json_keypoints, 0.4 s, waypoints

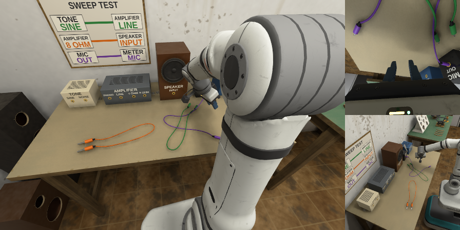R 470 -171 911, 9 -53 -84, 96 27 -7, 31. Base. Camera 4 131 1331, 71 -17 -68, -23 -97 0
{"arm": {"points": [459.1, -107.2, 1012.5, 445.3, -178.0, 913.3, 493.8, -164.1, 909.5]}, "base": [0.0, 0.0, 0.000]}

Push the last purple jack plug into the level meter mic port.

{"arm": {"points": [424.3, -96.5, 1012.6, 381.3, -148.3, 910.1, 430.2, -160.9, 908.4]}, "base": [-0.1, 0.0, 0.000]}
